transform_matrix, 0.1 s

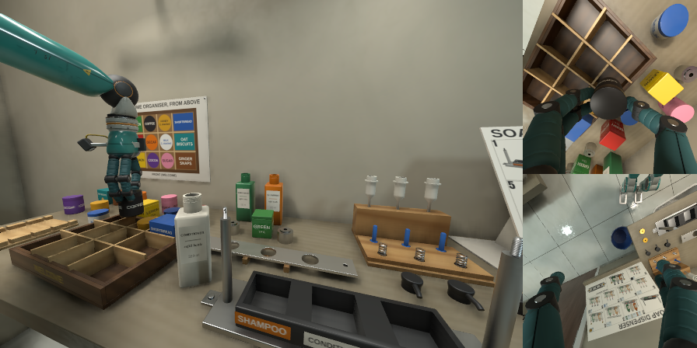R 476 -305 427, 0 1 -100, 0 100 1, 126, tips 0 -75 146, 12 74 147, -12 74 147. L 291 578 114, 0 0 -100, 54 84 0, 41, tips 0 29 145, 12 -29 146, -12 -29 146. Base. Head 40 8. Camera 178 60 220, 76 64 -14, 64 -77 0
right matrix: -1.000 0.002 0.004 0.476 0.002 1.000 0.005 -0.305 -0.004 0.005 -1.000 0.427; gripper: 0.126; thumb: 0.000 -0.075 0.146; index: 0.012 0.074 0.147; middle: -0.012 0.074 0.147
left matrix: -0.840 0.543 -0.002 0.291 0.543 0.840 -0.005 0.578 -0.001 -0.005 -1.000 0.114; gripper: 0.041; thumb: 0.000 0.029 0.145; index: 0.012 -0.029 0.146; middle: -0.012 -0.029 0.146
base: 0.000 0.000 0.000
head: 0.700 0.141

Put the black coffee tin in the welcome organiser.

left matrix: -0.842 0.539 -0.003 0.288 0.539 0.842 -0.002 0.582 0.001 -0.003 -1.000 0.108; gripper: 0.026; thumb: 0.000 0.009 0.139; index: 0.012 -0.013 0.143; middle: -0.012 -0.014 0.143
